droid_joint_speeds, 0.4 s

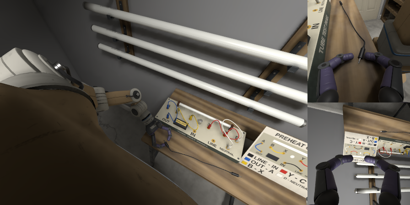R joints -17 65 22 139 -69 -22 5, 343 -349 1010, 58 27 -77, -42 91 0, 25, tips 0 -21 130, 0 21 131. L joints 16 32 -31 55 -68 14 73, 289 184 765, 6 -84 -54, -100 -7 0, 24, tips 0 21 130, 0 -19 130. Torso joints 587. Base. Head 46 53. Camera 66 53 1448, 42 44 -80, 72 -69 0

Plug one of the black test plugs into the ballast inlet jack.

[0.00, 0.00, 0.00, 0.00, 0.00, 0.00, 0.00, 0.80, 0.000, 0.000, 0.000, 0.000, 0.000, 0.000, -0.26, 0.14, 0.30, 0.78, -0.02, -0.40, 0.50, 0.83, 0.000, 0.000, 0.000, 0.000, 0.002, 0.001, 0.000, 0.000, 0.000, 0.000, 0.00, 0.00]
